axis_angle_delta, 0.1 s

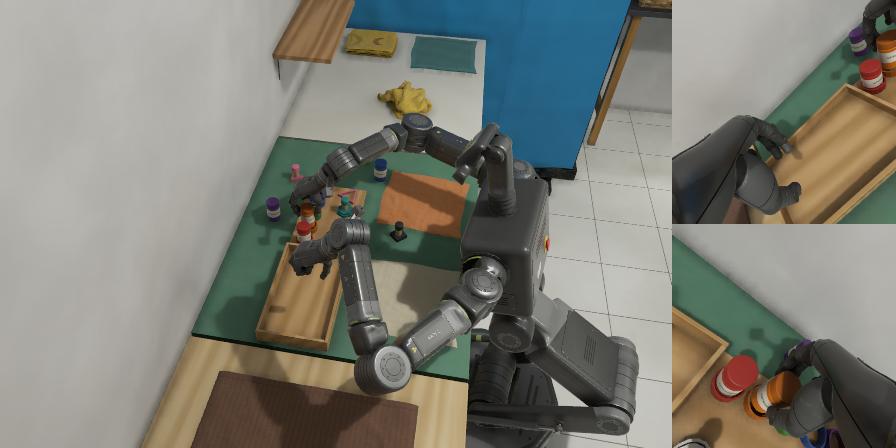R 626 18 85, 0 0 -100, 98 19 0, 33, tips 15 22 124, 24 70 126, 7 69 125, -10 43 56, -22 42 51. L 479 291 171, 0 -1 -100, -100 0 0, 38, tips 15 -21 124, 24 -73 125, 6 -74 125, -10 -41 66, -22 -39 59. Base. Camera 33 1166 1327, 28 -65 -71, -92 -39 -1

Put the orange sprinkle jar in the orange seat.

right position: 0.0 -0.2 -0.5; rotation: -0.27 -0.45 -0.85 0.1; gripper: 1.8; thumb: 0.2 1.7 -0.4; index: -0.1 -1.0 -0.2; middle: 0.0 -0.7 -0.2; ring: 0.0 0.0 0.0; little: 0.1 -0.1 0.0
left position: 0.0 0.0 0.0; gripper: 3.7; thumb: 0.0 0.0 0.0; index: 0.0 0.1 0.0; ring: 0.0 0.0 -0.1; little: 0.0 0.0 0.0
